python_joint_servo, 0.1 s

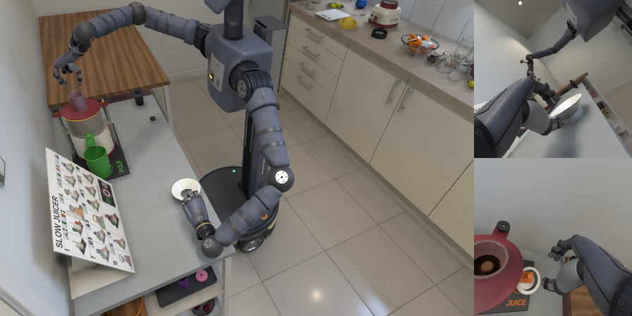R joints 104 44 -97 88 67 -77 66, 654 -257 1045, 1 0 -100, 94 -33 1, 42, tips 15 18 125, 23 75 126, 7 76 125, -10 40 66, -21 39 60. L joints 6 57 -22 67 150 -98 -115, 363 340 803, 0 -81 -59, 0 59 -81, 30, tips 15 -24 124, 23 -69 126, 6 -69 125, -10 -40 66, -21 -39 60. Torso joints 656. Base. Camera 560 1033 1718, -34 -63 -69, -90 44 4
right.servo_j([1.822, 0.762, -1.687, 1.541, 1.161, -1.350, 1.158])
right.gripper.move(0.042)
right.move_thumb(0.015, 0.018, 0.125)
right.move_index(0.023, 0.075, 0.126)
right.move_middle(0.007, 0.076, 0.125)
right.move_ring(-0.010, 0.040, 0.066)
right.move_little(-0.021, 0.039, 0.060)
left.servo_j([0.097, 0.992, -0.383, 1.163, 2.620, -1.719, -2.006])
left.gripper.move(0.030)
left.move_thumb(0.015, -0.024, 0.124)
left.move_index(0.023, -0.069, 0.126)
left.move_middle(0.006, -0.069, 0.125)
left.move_ring(-0.010, -0.040, 0.066)
left.move_little(-0.021, -0.039, 0.060)
torso.move(0.656)
base.move(0.000, 0.000, 0.000)

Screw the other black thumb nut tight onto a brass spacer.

right.servo_j([1.806, 0.889, -1.691, 1.645, 1.192, -1.244, 0.996])
right.move_little(-0.021, 0.039, 0.059)
left.servo_j([0.094, 0.995, -0.381, 1.168, 2.622, -1.717, -2.004])
left.move_middle(0.006, -0.070, 0.125)
torso.move(0.654)
